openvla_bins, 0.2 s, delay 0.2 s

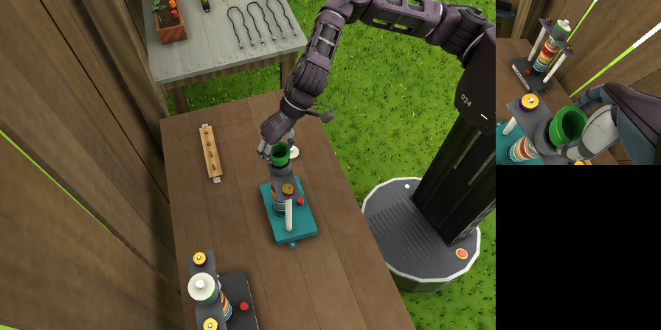R 77 -35 901, 10 55 83, -86 47 -20, 52, tips 13 6 105, 21 70 105, 5 70 105, -8 35 47, -18 35 43. Base. Camera 1099, -10 -54 -83

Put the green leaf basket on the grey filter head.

129 130 131 128 128 128 118 128 128 128 128 128 128 128 128 128 128 128 128 128 128 128 128 128 128
